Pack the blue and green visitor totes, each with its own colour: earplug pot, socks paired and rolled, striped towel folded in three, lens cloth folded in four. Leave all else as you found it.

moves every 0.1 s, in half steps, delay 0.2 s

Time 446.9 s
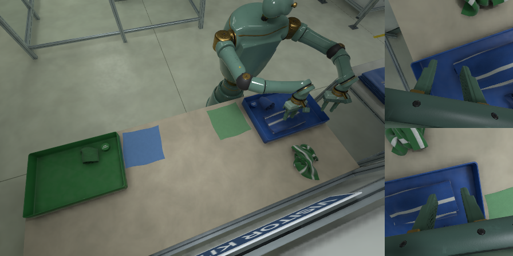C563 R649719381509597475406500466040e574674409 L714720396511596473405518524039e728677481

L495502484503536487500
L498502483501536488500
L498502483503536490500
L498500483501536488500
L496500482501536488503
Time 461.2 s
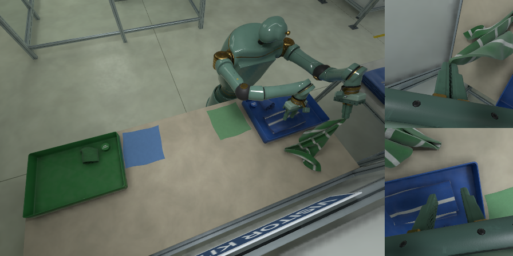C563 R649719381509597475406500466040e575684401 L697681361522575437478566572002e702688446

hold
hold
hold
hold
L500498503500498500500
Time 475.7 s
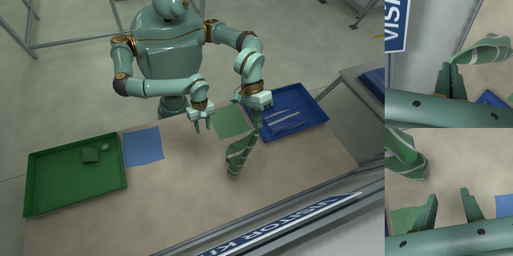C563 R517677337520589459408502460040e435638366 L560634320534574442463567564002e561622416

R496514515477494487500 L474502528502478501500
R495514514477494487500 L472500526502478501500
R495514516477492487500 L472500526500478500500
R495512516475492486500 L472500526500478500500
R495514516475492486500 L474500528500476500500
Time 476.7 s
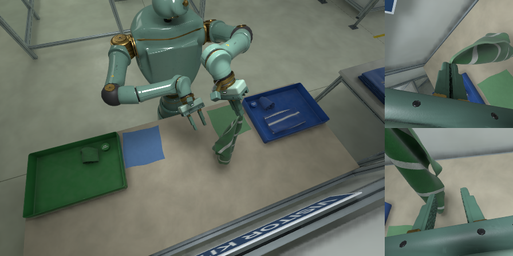C563 R515685345546557432416503446040e421650362 L546635334553574459441567544002e552616416

R494510518479492489500 L472500526502478501500
R495508514482494491500 L479500521502482501500
R498506509486496492500 L485500516500488500500
R501504506 L494500508
L498498503500498500500
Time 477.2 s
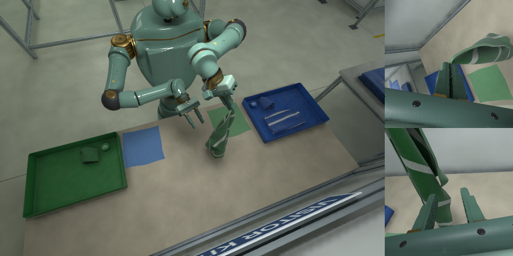C563 R513688349555538425419500441040e417658362 L540636340560574470433567533002e545611417

hold
hold
hold
hold
hold
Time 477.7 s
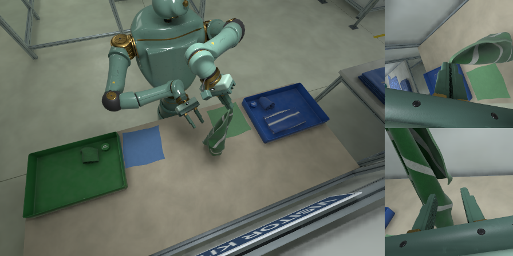C563 R514689350556534425420500440040e417660362 L539636341561574472433567531002e543611417

hold
hold
hold
hold
hold
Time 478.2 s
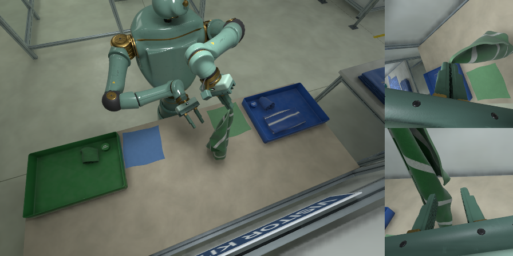C563 R514689350556534425420500440040e417660362 L539636341561574472433567531002e543611417

hold
hold
hold
hold
hold
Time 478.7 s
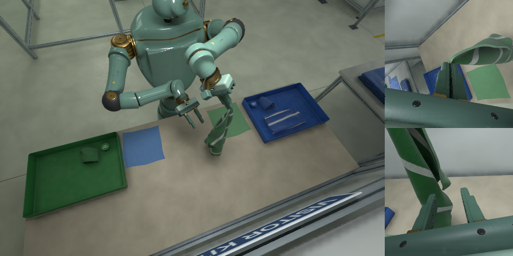C563 R514689350556534425420500440040e417660362 L539636341561574472433567531002e543611417

hold
hold
hold
hold
hold
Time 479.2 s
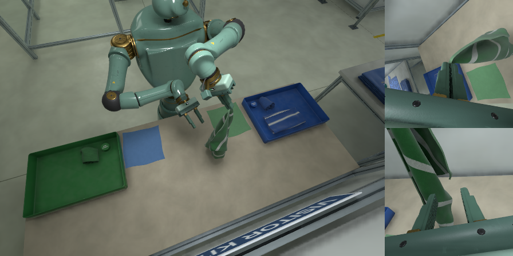C563 R514689350556534425420500440040e417660362 L539636341561574472433567531002e543611417

hold
hold
hold
hold
hold
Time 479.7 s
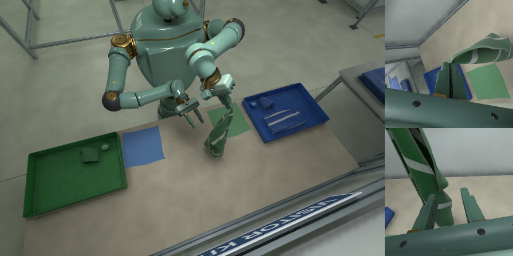C563 R514689350556534425420500440040e417660362 L539636341561574472433567531002e543611417

hold
hold
hold
hold
hold
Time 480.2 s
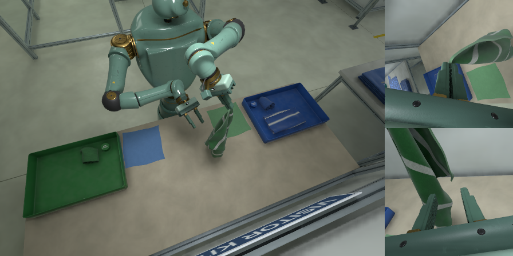C563 R514689350556534425420500440040e417660362 L539636341561574472433567531002e543611417

hold
hold
hold
hold
hold
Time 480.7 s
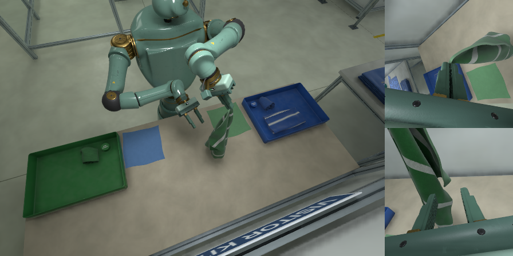C563 R514689350556534425420500440040e417660362 L539636341561574472433567531002e543611417

hold
hold
hold
hold
hold
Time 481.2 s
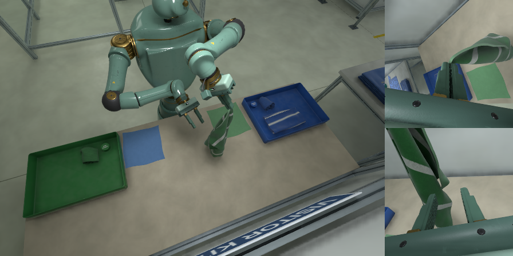C563 R514689350556534425420500440040e417660362 L539636341561574472433567531002e543611417

hold
hold
hold
hold
hold
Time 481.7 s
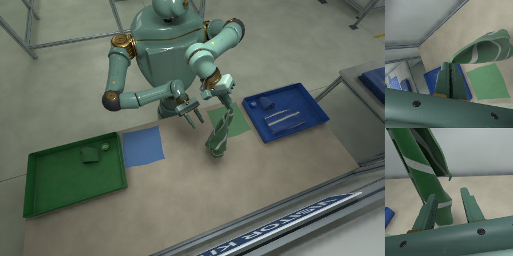C563 R514689350556534425420500440040e417660362 L539636341561574472433567531002e543611417

hold
hold
hold
hold
hold
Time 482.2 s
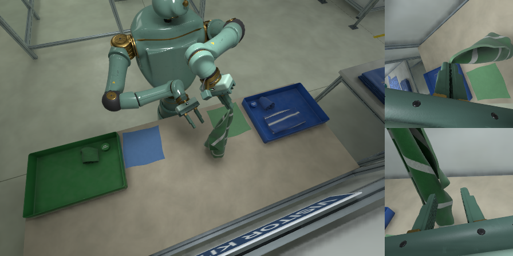C563 R514689350556534425420500440040e417660362 L539636341561574472433567531002e543611417

hold
hold
hold
hold
hold
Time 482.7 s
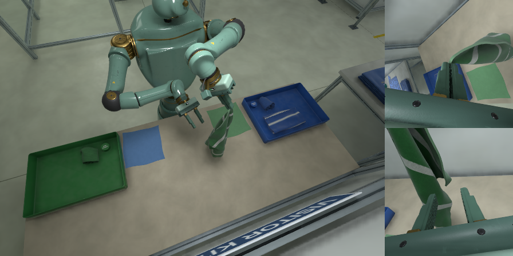C563 R514689350556534425420500440040e417660362 L539636341561574472433567531002e543611417

hold
hold
hold
hold
hold
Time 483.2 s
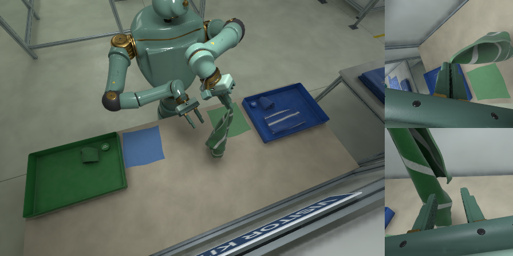C563 R514689350556534425420500440040e417660362 L539636341561574472433567531002e543611417

hold
hold
hold
hold
hold
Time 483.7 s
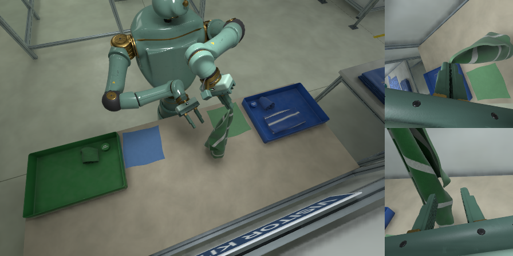C563 R514689350556534425420500440040e417660362 L539636341561574472433567531002e543611417

hold
hold
hold
hold
hold
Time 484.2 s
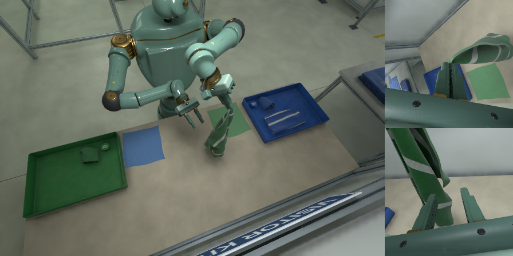C563 R514689350556534425420500440040e417660362 L539636341561574472433567531002e543611417

hold
hold
hold
hold
hold
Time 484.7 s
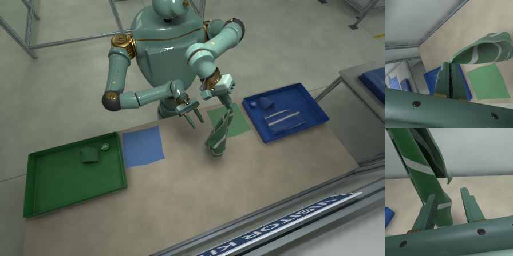C563 R514689350556534425420500440040e417660362 L539636341561574472433567531002e543611417

hold
hold
hold
hold
hold
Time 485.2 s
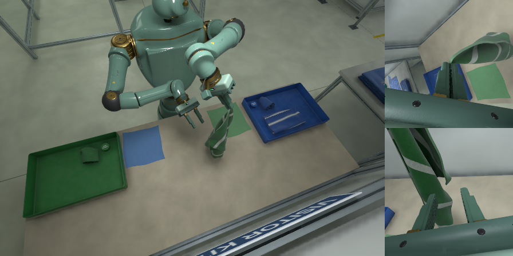C563 R514689350556534425420500440040e417660362 L539636341561574472433567531002e543611417

hold
hold
hold
hold
hold
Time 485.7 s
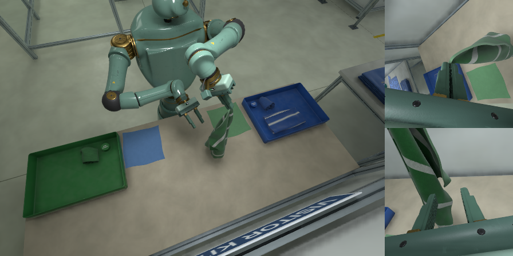C563 R514689350556534425420500440040e417660362 L539636341561574472433567531002e543611417

hold
hold
hold
hold
hold
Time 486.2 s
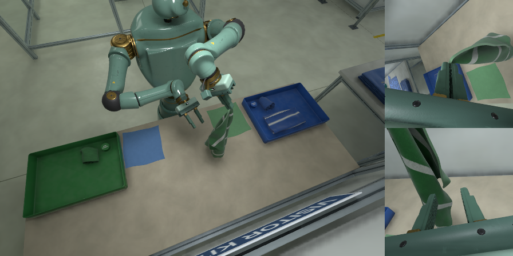C563 R514689350556534425420500440040e417660362 L539636341561574472433567531002e543611417

hold
hold
hold
hold
hold
